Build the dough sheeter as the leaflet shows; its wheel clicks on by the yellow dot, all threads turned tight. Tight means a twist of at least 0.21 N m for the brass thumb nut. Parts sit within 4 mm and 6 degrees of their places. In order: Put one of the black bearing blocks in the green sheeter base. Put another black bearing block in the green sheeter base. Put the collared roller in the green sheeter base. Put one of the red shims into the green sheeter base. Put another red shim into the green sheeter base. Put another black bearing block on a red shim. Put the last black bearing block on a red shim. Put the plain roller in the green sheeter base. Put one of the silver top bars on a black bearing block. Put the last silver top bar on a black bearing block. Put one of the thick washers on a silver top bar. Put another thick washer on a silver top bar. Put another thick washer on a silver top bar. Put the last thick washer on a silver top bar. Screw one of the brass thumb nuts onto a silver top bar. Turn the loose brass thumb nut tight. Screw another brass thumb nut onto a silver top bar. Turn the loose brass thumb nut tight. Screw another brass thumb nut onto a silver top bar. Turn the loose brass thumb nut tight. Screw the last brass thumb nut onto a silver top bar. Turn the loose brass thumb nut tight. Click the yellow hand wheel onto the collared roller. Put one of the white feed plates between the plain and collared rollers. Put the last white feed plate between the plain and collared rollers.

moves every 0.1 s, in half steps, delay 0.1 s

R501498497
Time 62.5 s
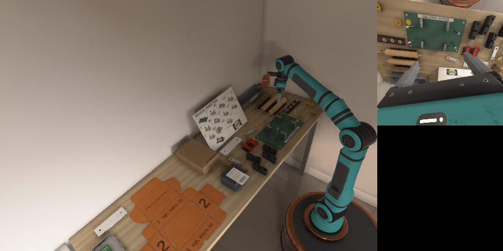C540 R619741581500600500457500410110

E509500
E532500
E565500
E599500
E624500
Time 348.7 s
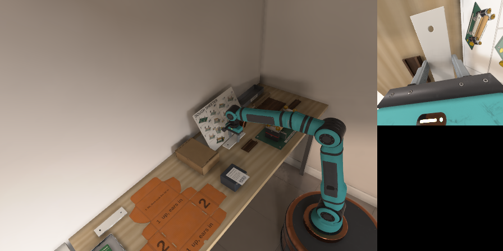C540 R543804561501600499429501571055

R617444561494500492500
R619446562494500492500
R619446562494500492500
R619448562493500490500
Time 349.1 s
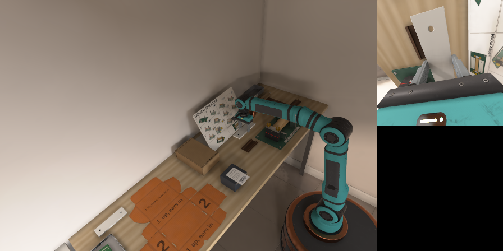C540 R563794572505600495429507570055

R620446561493500490500
R619446559493500490500
R620446561494500492500
R620450561494500492500
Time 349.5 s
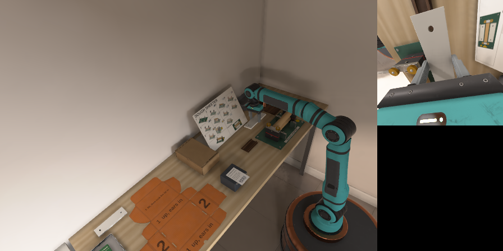C540 R584785583510599490430514570055

R622462559493500493500
R615490549493500493500
R605526537496500493500
R581570515497500494500
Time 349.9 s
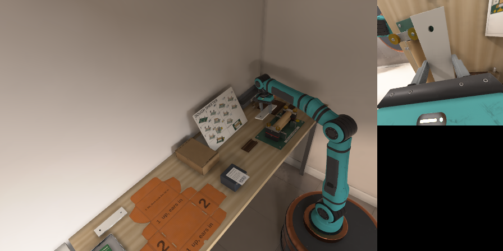C540 R605778594513598486431519569055

R555598499
R534596489
R518574487
R510540490
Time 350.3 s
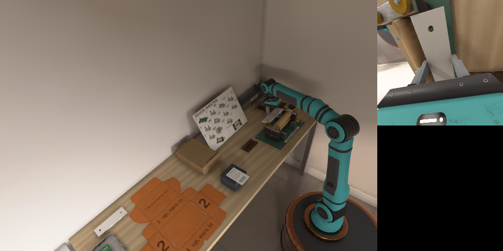C540 R616793595515597484431522569055

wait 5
R500496497
hold
hold
R501500499499498499500
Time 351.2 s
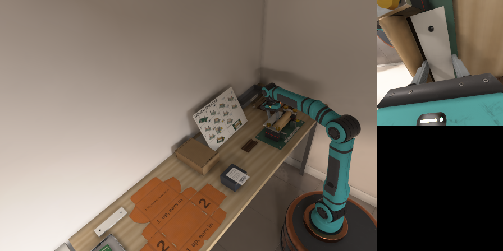C540 R617798595516598484431522569055

R503502497
R503504497
R503502497
R503504497
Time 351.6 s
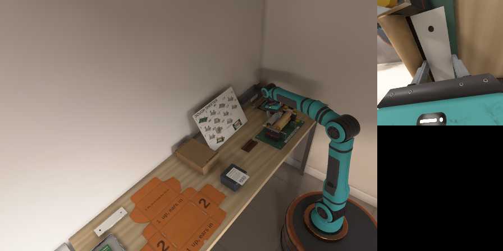C540 R617799595516597484431523568055

R503506497
R501510496
R501508496
R501504496
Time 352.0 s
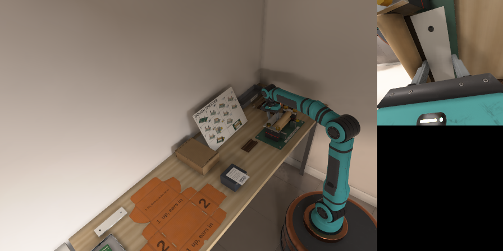C540 R618801594516597484431523568055

R503500497
hold
R501498499500500500500
R500498497
R500498497500500500510
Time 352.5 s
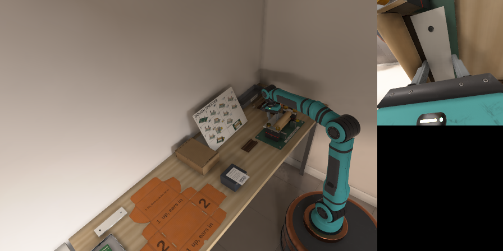C540 R618802594517597484431523569055

R500498497500500500504
R500494497
R499476499
R494454506501498501508
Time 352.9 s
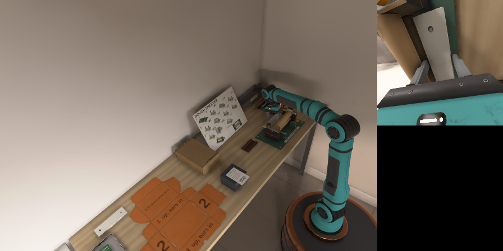C540 R618801594517597484431523569059

R487420513504488504500
R482392518507474510500
R480370519515450519500
R482364519524430524500
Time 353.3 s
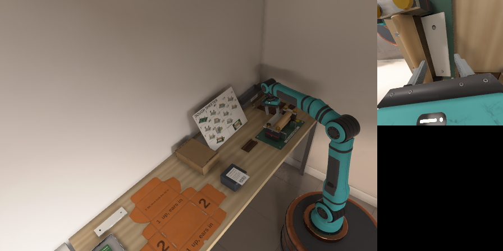C540 R615787597514598488424519562067

R488362511531416524500
R497366502536410523500
R503366492540406518500
R510368485545408513500
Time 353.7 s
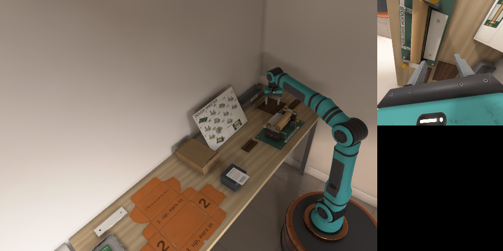C540 R613764599501600510402499518067

R518368478545414507500
R521372473542426501500
R518394475533444499500
R514420481523464498500
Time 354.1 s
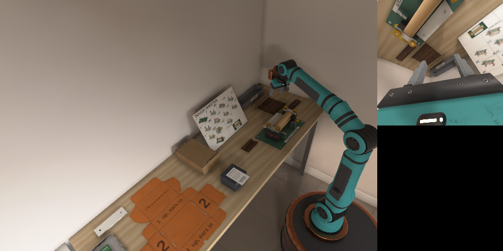C540 R616741596486594532405497468067

R509456488513482501500
R505480494
hold
R501498498500500500500
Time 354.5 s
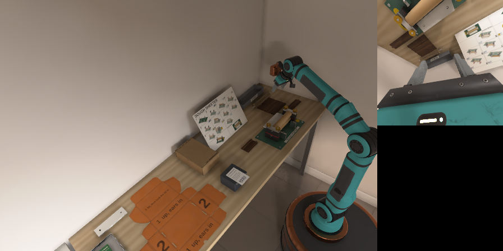C540 R617734594482591537410500456067

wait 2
B502503502
B506507506
B512512510
B517517514
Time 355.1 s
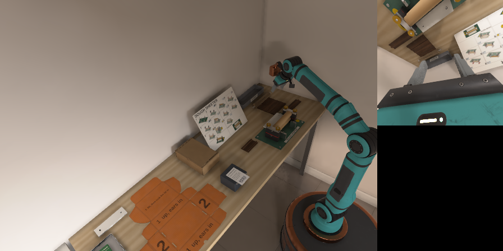C540 R615734593482591537410500456067

B521522518
B524527522
B528532526
B532536530
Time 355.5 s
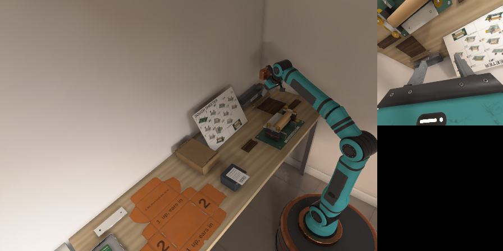C540 R596734585480591536413500451067

B536540533
B539543535
B542546538
B544549541
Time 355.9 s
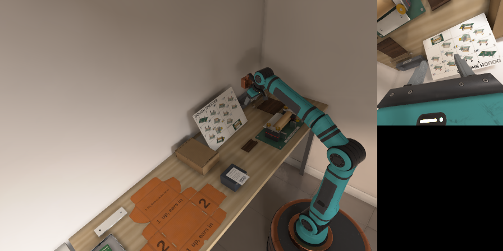C540 R563734566477591534418500443067

B546552542
B547554543
B548555545
B549556546
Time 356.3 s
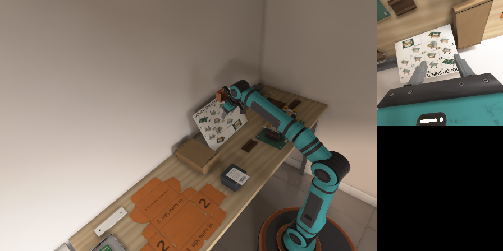C540 R524734538473591531425500434067

B550556546
B549556546
B549555545
B548554544
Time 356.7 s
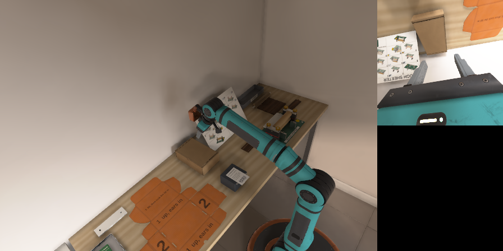C540 R484734502469591527435500424067

B547553543
B544551541
B542548539
B540545537
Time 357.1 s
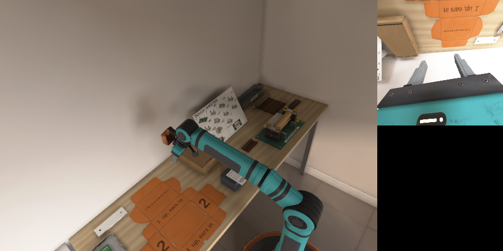C540 R452734464466591523445500416067

B537541534
B534538531
B530533528
B527529524
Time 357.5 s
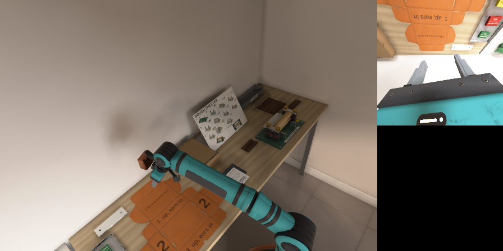C540 R430734430464591519454500411067

B522524520
B518520516
B513515512
B509509508
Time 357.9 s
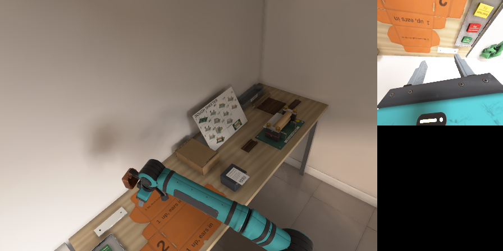C540 R418734408463591517459500409067

B504504504
R503498501
hold
hold
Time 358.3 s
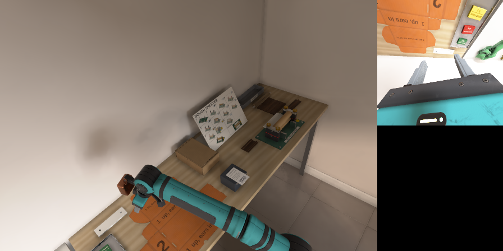C540 R416734403462591516461500408067

hold
R489510505498506501500
R472526512494514501500
R447554523487528499500
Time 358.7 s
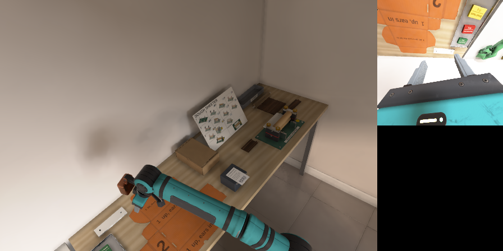C540 R415735404462591516459500409067

R428574529481540498500
R415586535476554497500
R408590537472564496500
R407592539469574495500
